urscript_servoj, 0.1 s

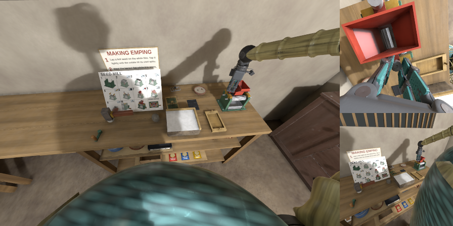R joints 126 35 33 88 125 63 138, 831 -321 174, -2 -1 -100, -95 32 1, 22. Torso joints 631. Camera 126 11 675, 63 10 -77, 15 -99 0
servoj([2.2045, 0.6058, 0.5781, 1.5348, 2.1765, 1.0997, 2.4039])
rq_move(206)
set_torso([0.631])

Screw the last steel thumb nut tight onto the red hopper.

servoj([2.2057, 0.6060, 0.5766, 1.5375, 2.1739, 1.0897, 2.4149])
rq_move(182)
